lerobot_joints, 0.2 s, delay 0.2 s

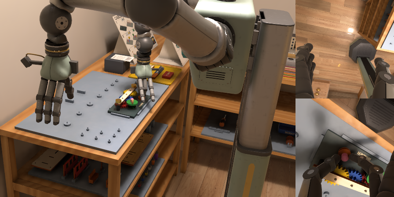R joints 90 70 -115 124 -67 -12 22, 369 -329 57, -2 4 -100, -48 88 4, 18, tips 0 -19 145, 23 100 131, 0 17 146, -23 99 133. L joints 152 58 -143 114 -82 27 -137, 447 392 326, 0 0 -100, 0 -100 0, 126, tips 0 76 145, 23 -74 147, 0 -74 147, -23 -74 147. Torso joints 793. Base. Camera 48 1259 806, 16 -89 -43, -98 -21 6
{"right_j1.pos": 89.5, "right_j2.pos": 69.9, "right_j3.pos": -115.1, "right_j4.pos": 123.9, "right_j5.pos": -67.1, "right_j6.pos": -12.0, "right_j7.pos": 22.2, "right_grip.pos": 14, "right_thumb_x.pos": 0.0, "right_thumb_y.pos": -18.7, "right_thumb_z.pos": 145.1, "right_index_x.pos": 23.0, "right_index_y.pos": 100.3, "right_index_z.pos": 131.3, "right_middle_x.pos": 0.0, "right_middle_y.pos": 17.0, "right_middle_z.pos": 146.4, "right_ring_x.pos": -23.0, "right_ring_y.pos": 98.6, "right_ring_z.pos": 132.7, "left_j1.pos": 151.8, "left_j2.pos": 58.4, "left_j3.pos": -143.4, "left_j4.pos": 113.8, "left_j5.pos": -82.0, "left_j6.pos": 26.7, "left_j7.pos": -137.0, "left_grip.pos": 100, "left_thumb_x.pos": 0.0, "left_thumb_y.pos": 75.7, "left_thumb_z.pos": 144.9, "left_index_x.pos": 23.0, "left_index_y.pos": -74.0, "left_index_z.pos": 146.6, "left_middle_x.pos": 0.0, "left_middle_y.pos": -74.0, "left_middle_z.pos": 146.6, "left_ring_x.pos": -23.0, "left_ring_y.pos": -74.0, "left_ring_z.pos": 146.6, "t1.pos": 793.0, "forward.pos": 0.0, "left.pos": 0.0, "turn_left.pos": 0.0}

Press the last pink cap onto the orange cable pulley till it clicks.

{"right_j1.pos": 89.5, "right_j2.pos": 69.9, "right_j3.pos": -115.1, "right_j4.pos": 123.9, "right_j5.pos": -67.0, "right_j6.pos": -12.0, "right_j7.pos": 22.1, "right_grip.pos": 0, "right_thumb_x.pos": 0.0, "right_thumb_y.pos": -11.2, "right_thumb_z.pos": 143.4, "right_index_x.pos": 23.0, "right_index_y.pos": 100.7, "right_index_z.pos": 131.4, "right_middle_x.pos": 0.0, "right_middle_y.pos": 8.3, "right_middle_z.pos": 144.4, "right_ring_x.pos": -23.0, "right_ring_y.pos": 101.1, "right_ring_z.pos": 130.7, "left_j1.pos": 151.8, "left_j2.pos": 58.3, "left_j3.pos": -143.4, "left_j4.pos": 113.8, "left_j5.pos": -82.0, "left_j6.pos": 26.7, "left_j7.pos": -137.0, "left_grip.pos": 100, "left_thumb_x.pos": 0.0, "left_thumb_y.pos": 75.7, "left_thumb_z.pos": 144.9, "left_index_x.pos": 23.0, "left_index_y.pos": -74.0, "left_index_z.pos": 146.6, "left_middle_x.pos": 0.0, "left_middle_y.pos": -74.0, "left_middle_z.pos": 146.6, "left_ring_x.pos": -23.0, "left_ring_y.pos": -74.0, "left_ring_z.pos": 146.6, "t1.pos": 793.0, "forward.pos": 0.0, "left.pos": -0.1, "turn_left.pos": 0.0}
